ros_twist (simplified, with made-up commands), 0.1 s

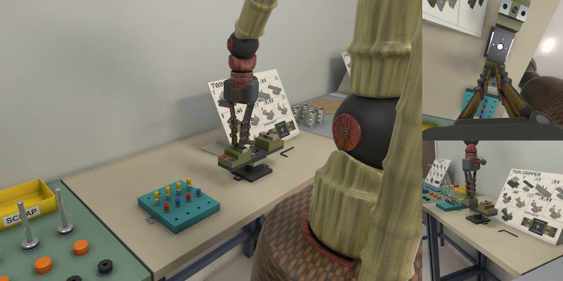R 437 -269 140, 0 0 -100, -99 -16 0, 16. Camera -35 507 504, 55 -74 -38, -80 -60 1

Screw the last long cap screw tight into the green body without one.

twist: {linear: {x: -0.002, y: 0.007, z: 0.003}, angular: {x: 0.00, y: 0.00, z: 0.03}}
gripper: {position: 0.000}
